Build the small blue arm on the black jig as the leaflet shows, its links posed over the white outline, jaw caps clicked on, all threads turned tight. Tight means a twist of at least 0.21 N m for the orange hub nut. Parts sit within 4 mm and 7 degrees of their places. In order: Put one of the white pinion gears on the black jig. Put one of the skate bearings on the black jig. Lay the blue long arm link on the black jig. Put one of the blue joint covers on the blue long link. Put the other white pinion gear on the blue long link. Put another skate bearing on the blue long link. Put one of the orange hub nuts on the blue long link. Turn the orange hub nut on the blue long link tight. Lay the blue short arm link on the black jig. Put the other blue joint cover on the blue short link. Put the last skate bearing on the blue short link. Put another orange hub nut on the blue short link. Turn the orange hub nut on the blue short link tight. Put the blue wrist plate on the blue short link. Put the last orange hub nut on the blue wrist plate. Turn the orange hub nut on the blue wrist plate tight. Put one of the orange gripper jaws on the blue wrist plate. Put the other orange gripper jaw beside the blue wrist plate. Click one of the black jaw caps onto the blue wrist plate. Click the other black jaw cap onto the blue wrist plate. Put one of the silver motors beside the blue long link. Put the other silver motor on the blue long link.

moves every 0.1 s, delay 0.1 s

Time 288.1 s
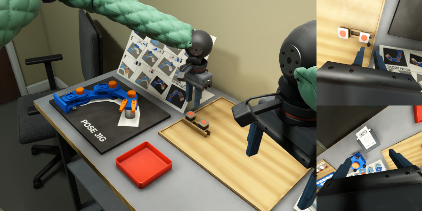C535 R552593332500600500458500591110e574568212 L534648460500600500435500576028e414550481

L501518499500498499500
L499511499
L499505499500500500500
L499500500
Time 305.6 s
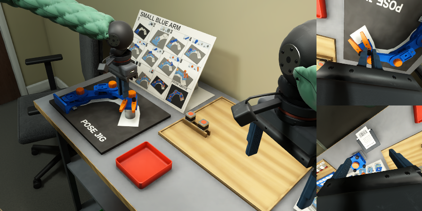C535 R551593332500600500458500591110e574568212 L473640462500600500432500573013e354549487

L499500500
L499499500
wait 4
L499499499
hold
hold
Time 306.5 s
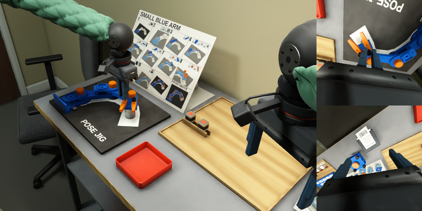C535 R551593332500600500458500591110e574568212 L473641462500600500432500573013e354549487

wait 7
L500499500
L500501501
L499502501
L499502500
L499503499
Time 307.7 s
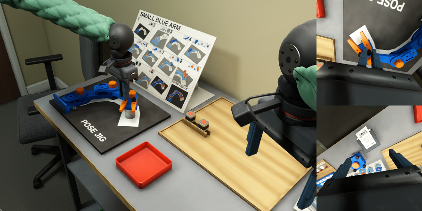C535 R551593332500600500458500591110e574568212 L473642463500600500432500573013e355549488

L499504499
L499505500e505508503
L499505500e502514505
L499505500e502516505
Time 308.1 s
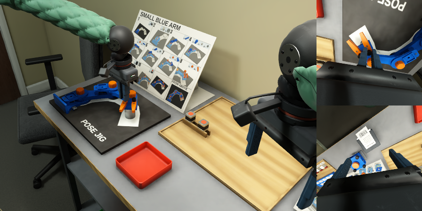C535 R551593332500600500458500591110e574568212 L473644462500600500431500573013e355551488

L499505500e504513504
L499507500e506507502
L499499500
hold
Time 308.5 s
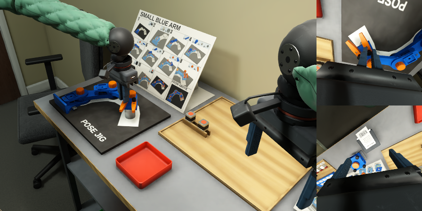C535 R551593332500600500458500591110e574568212 L473645462500600500431500573013e355555489

hold
hold
hold
hold
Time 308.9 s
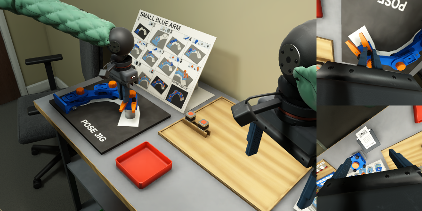C535 R551593332500600500458500591110e574568212 L473645462500600500432500573013e354555489

L500498500
L500497500
hold
L500497500500500499500
hold
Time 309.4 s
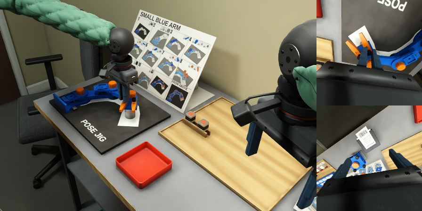C535 R551593332500600500458500591110e574568212 L473645462500600500432500573013e354555489

hold
L500498500500500500510
L500498500500500500508
L500495500
L499491499
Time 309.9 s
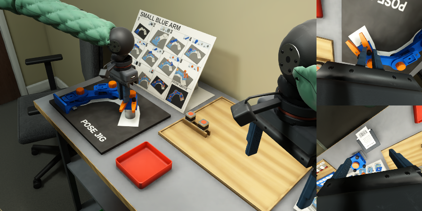C535 R551593332500600500458500591110e574568212 L473645462500600500432500573023e354555489

L500483499500499499500
L504479499500496499521
L513483497500489500500
L523491495500481501500e534487500
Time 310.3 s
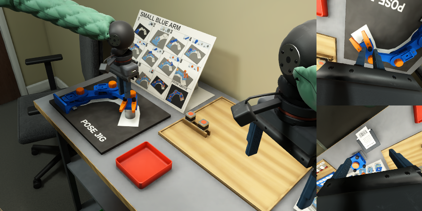C535 R551593332500600500458500591110e574568211 L474638462501600500430501571021e354553488

L535496493500473500500
L543498491500466500500
L547500490500463500500e557491497
L549498490501462499500e559488493
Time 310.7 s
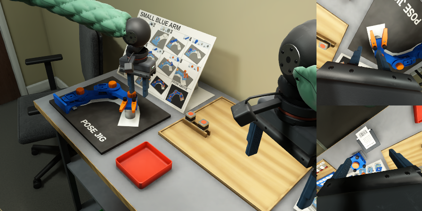C535 R551593332500600500458500591110e574568212 L489637459500600499408500538042e370548488

L548498490501462499500e557490491
L548498490500461499500e556494490
L546498491500462499500e554495488
L543499492500465500500e551496487
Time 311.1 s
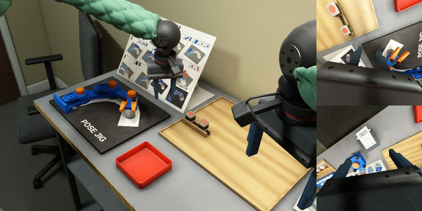C535 R552593332500600500458500591110e574568212 L511637455500600500402500481042e393543484

L537501492500470500500e545500488
L529504494500476499500e536503490
L519510496500483499500
L510515498500490499500
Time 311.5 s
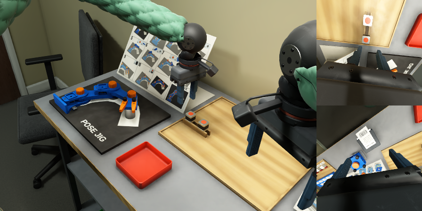C535 R552593332500600500458500591110e574568212 L527637452499600500418499442042e411540479

L504517499500495499500
L501516500
L499509500
L498504500
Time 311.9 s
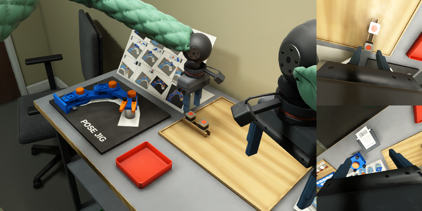C535 R551593332500600500458500591110e574568212 L531645451500600500427500431042e416544478

hold
hold
hold
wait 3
L498499501
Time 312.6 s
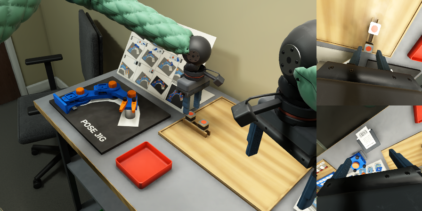C535 R551593332500600500458500591110e574568212 L531647451500600500427500432042e416545479

hold
hold
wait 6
L499502500501501500500
L499506500501503500500
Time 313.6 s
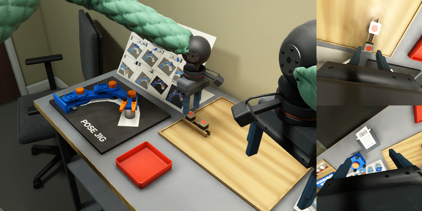C535 R551593332500600500458500591110e574568212 L531647451500600500427500432042e416545479

L499509500500503500500e510508499
L499512501500502500500
L499512501
L498511500
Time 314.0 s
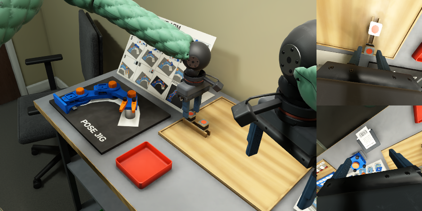C535 R551593332500600500458500591110e574568212 L531652452500600501424500435042e417546479

L498507500
L499504500
L499501500
hold
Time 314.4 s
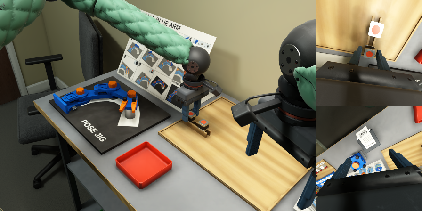C535 R551593332500600500458500591110e574568212 L531655452500600501424500435042e418548479

L499499500500500500460
L499499500500500500460
L499499500500500500460
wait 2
L498498499
L498498499500500499460
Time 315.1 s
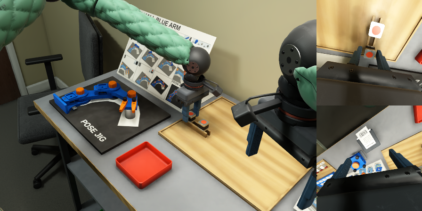C535 R551593332500600500458500591110e574568212 L532656452500600501424500435041e418549479

hold
hold
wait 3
L499495500
L498490500
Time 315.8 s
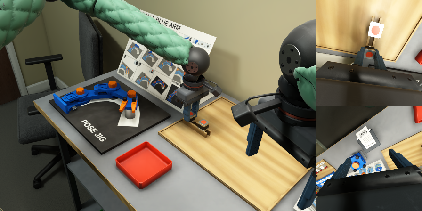C535 R551593332500600500458500591110e574568212 L531656451500600501424501435027e418549479

L497480500
L494470498500502500500e498489497
L484465492500505501500e490484498
L472468486500509501500e480487502
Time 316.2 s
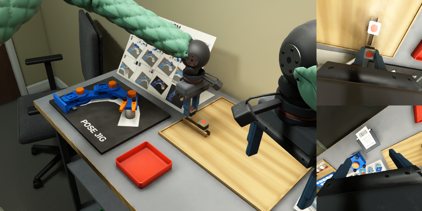C535 R552593332500600500458500591110e574568212 L531650451500600501424501435027e415544479

L457475483500514500500e468491507
L445485482499518500500e461495509
L440493486499520500500e457501510
L439498492500521501500e454506511
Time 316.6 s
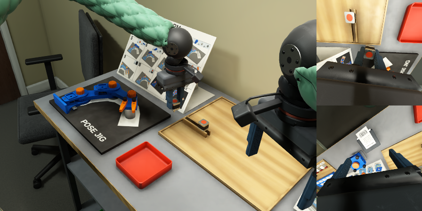C535 R551593332500600500458500591110e574568212 L513637444501600501412501452027e399538481

L439499498500523501500e450510511
L441499504499523501500e448512509
L443500511499522501500e445514507
L444499516500522501500e443516504
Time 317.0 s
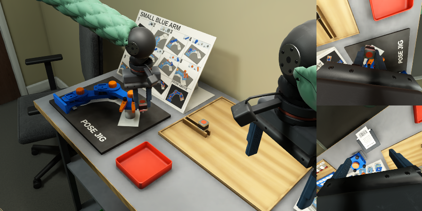C535 R551593332500600500458500591110e574568212 L487637443501600500401501484027e375541486

L444499521500522501500e439519502
L445499525500523501500e437522499
L447499529500522500500e438524495
L448500530500522500500e438527492
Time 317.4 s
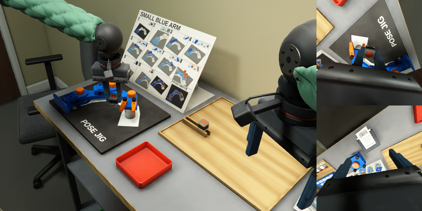C535 R551593332500600500458500591110e574568211 L464637452500600500402500518027e346549486

L448499533500522501500e441527488
L449500534500522501500e444533486
L452499533500521501500e447539485
L453499532501520501500
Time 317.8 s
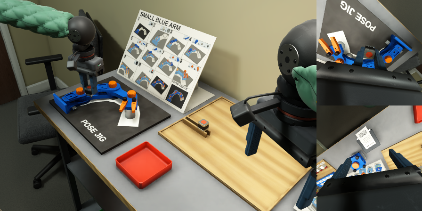C535 R551593332500600500458500591110e574568211 L441637466501600500413501550027e317562480

L459500528501518501500
L467501522500515501500
L479506514500509501500
L487510508501505500500
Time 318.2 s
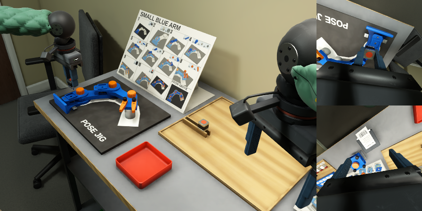C535 R551593332500600500458500591110e574568212 L424637478500600500430501571027e298576472

L493512504501503500500
L498512501
L499508499
L499503498
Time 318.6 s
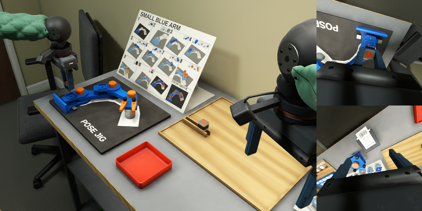C535 R551593332500600500458500591110e574568212 L420643481500600500434500575027e295580471

L500500499
L500499499
hold
hold
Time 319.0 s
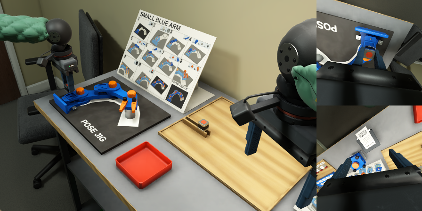C535 R551593332500600500458500591110e574568212 L420645481500600500434500575027e295580471

hold
hold
L501497498
hold
L500498498
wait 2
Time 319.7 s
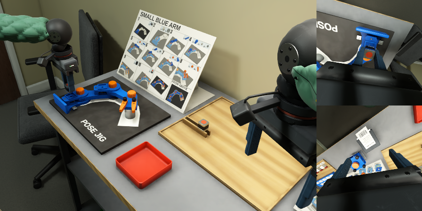C535 R551593332500600500458500591110e574568212 L421644480500600500434500575027e295580471

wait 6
L499499499
L499501498500501500500
L499503498
L499503499
L499503499
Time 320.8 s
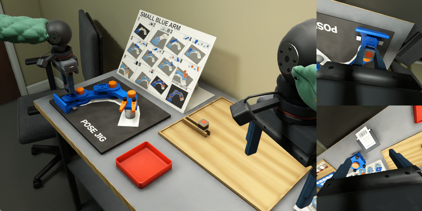C535 R551593332500600500458500591110e574568212 L420646480500600500434500575027e295580471

L500504499
L500504499
L500503499
L499503499
